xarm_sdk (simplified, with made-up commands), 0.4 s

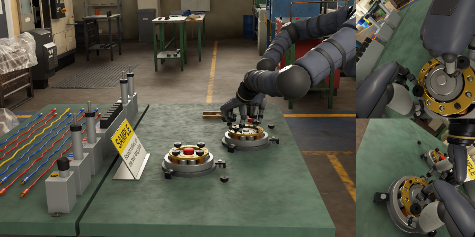R 434 22 923, 1 -1 -100, 26 96 -1, 15, tips 15 26 124, 16 69 126, 7 44 65, -10 43 57, -22 41 52. L 498 121 924, 0 0 -100, -85 53 0, 19, tips 16 -23 124, 16 -70 125, 7 -44 70, -10 -40 62, -22 -40 56. Base. Camera 148 1788 1435, 31 -91 -27, -95 -32 -3
right.set_servo_cartesian([433.5, 21.9, 922.8, -179.5, 0.5, 164.8])
right.set_gripper_position(134)
right.move_thumb(15.1, 26.4, 124.0)
right.move_index(15.7, 69.1, 125.6)
right.move_middle(6.5, 43.9, 64.7)
right.move_ring(-10.0, 42.7, 56.7)
right.move_little(-22.1, 41.5, 51.8)
left.set_servo_cartesian([498.1, 120.5, 924.0, 179.7, 0.0, -121.8])
left.set_gripper_position(166)
left.move_thumb(16.0, -23.4, 123.8)
left.move_index(15.8, -70.5, 125.0)
left.move_middle(6.7, -43.8, 69.7)
left.move_ring(-9.9, -39.8, 61.8)
left.move_little(-21.5, -40.0, 55.6)
base.move(0.0, 0.0, 0.0)

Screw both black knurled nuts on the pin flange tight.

right.set_servo_cartesian([435.2, 22.9, 924.0, -179.8, 0.0, 177.6])
right.set_gripper_position(153)
right.move_thumb(15.2, 24.5, 124.0)
right.move_index(14.8, 69.2, 125.6)
right.move_middle(6.5, 43.5, 71.6)
right.move_ring(-10.0, 41.1, 63.0)
right.move_little(-21.7, 40.6, 57.3)
left.set_servo_cartesian([498.9, 120.2, 924.6, 179.8, 0.4, -121.3])
left.set_gripper_position(163)
left.move_thumb(15.4, -23.4, 123.8)
left.move_index(15.0, -70.0, 125.1)
left.move_middle(6.1, -43.5, 74.6)
left.move_ring(-9.9, -40.2, 64.6)
left.move_little(-21.6, -39.9, 57.4)
base.move(0.1, 0.0, 0.0)
